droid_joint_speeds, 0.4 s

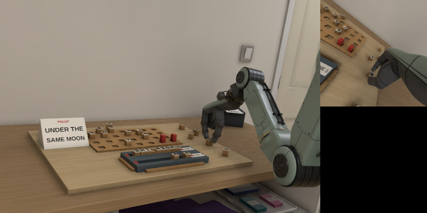R joints 25 8 117 9 -89 -12, 565 -166 51, 0 0 -100, 99 -17 0, 11, tips 19 35 148, 21 78 150, 8 52 89, -13 48 80. Torso joints 661. Camera -211 729 398, 75 -62 -22, -61 -78 12

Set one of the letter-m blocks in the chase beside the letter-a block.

[0.00, -0.01, -0.02, 0.00, 0.03, 0.00, 0.96, 0.001, 0.009, 0.000, 0.001, -0.013, 0.000, 0.000, 0.000, 0.000, 0.000, 0.000, 0.000, 0.000]
